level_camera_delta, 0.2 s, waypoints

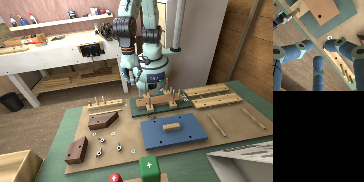R -56 357 550, 0 100 -1, -84 0 -54, 22, tips 0 -19 147, 17 10 146, -17 9 147. Base. Camera 522, -7 61 79, 99 11 0

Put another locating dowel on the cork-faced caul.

R448504499501506501501i500500500m500500500 B500500500
